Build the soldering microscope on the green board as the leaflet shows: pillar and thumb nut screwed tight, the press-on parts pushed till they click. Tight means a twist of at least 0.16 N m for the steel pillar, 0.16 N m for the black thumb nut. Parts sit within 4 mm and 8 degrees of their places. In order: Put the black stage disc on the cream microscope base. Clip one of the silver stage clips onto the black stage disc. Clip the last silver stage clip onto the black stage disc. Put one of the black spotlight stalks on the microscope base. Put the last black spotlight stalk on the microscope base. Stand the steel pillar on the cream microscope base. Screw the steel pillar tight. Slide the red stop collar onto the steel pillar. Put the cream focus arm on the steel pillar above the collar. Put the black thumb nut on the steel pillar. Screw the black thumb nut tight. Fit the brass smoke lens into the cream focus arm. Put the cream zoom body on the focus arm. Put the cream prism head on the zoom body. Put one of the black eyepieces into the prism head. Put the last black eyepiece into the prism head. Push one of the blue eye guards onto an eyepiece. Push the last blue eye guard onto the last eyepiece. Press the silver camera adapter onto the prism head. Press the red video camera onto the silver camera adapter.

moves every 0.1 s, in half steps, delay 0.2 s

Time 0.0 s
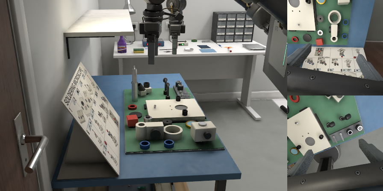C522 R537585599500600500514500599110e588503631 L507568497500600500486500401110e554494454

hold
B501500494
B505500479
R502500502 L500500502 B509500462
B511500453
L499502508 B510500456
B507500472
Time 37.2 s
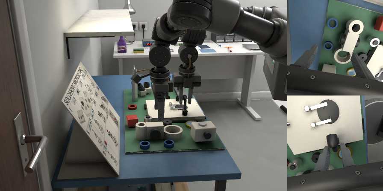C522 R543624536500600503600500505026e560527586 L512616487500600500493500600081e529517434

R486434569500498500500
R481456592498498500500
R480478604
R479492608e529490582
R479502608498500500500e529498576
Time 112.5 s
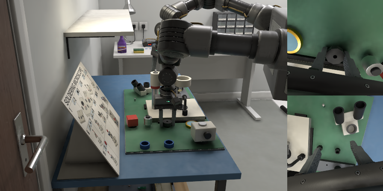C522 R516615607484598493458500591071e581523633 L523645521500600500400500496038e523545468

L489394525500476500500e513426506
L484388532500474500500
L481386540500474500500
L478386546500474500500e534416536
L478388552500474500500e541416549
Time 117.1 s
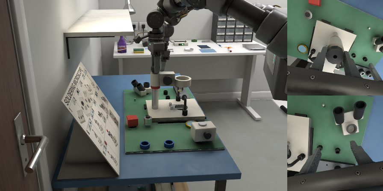C522 R516615607484598493458500591071e581523633 L512596554500600500481500598038e546511500

hold
L500498500500474500500
L500500498500430500500
L500502500502392500500
L500504500500376500500
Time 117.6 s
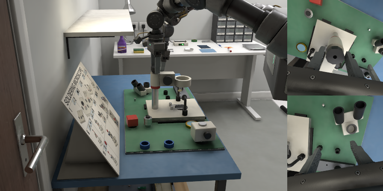C522 R516615607484598493458500591071e581523633 L512596554500600500472500596048e546511500

L500502500500376500500
L500502500500376500500e494514501
L500500498500374500500e498502500
L500498498500376500500e502498502
L502498498500376500500e500500502
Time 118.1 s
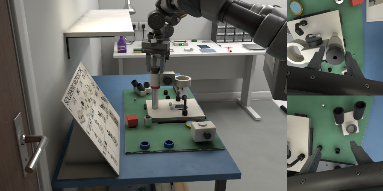C522 R515615607484598493458500591071e581523633 L511597554500600500403500526048e542517500

L500500500500376500500e502498500
L500500500500378498500e500500500
L500500500500382500500e500504500
L502500500500406500500
L502500500500444500500
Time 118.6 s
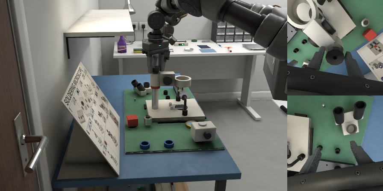C522 R516615607484598493458500591071e581523633 L512597554500600500428500430048e542517500

L500500500500476500500
L498500500500492500500
L500500500
hold
L500500498500502500484
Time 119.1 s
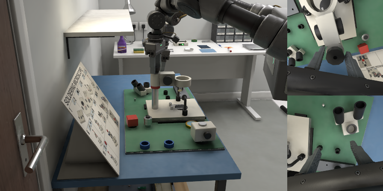C522 R516615607484598493458500591071e581523633 L512597554500600500458500409048e542518500

hold
L500500500
hold
hold
L500500500500500500493
L500500500500500500504
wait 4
L500500500500544500500
L500500500502590500500
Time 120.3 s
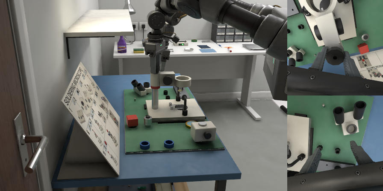C522 R516615607484598493458500591071e581523633 L512597554500600500457500410039e542518500

L500500500502620500500e513466495
L500500500500622500500
L500500500500620500500
L500500500500620500500e508486499
L500500500500620500500e502494498
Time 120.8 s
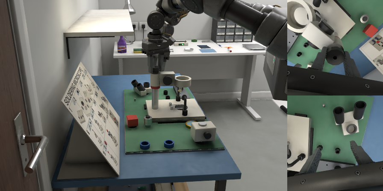C522 R516615607484598493458500591071e581523633 L512597554500600500410500456039e544513500

L500500500500622500500e500500500
L500500500500622500500e500500500
L502500500500620500500e500500500
L502500500500622500500e500500500
L500500500500622500500e500500500
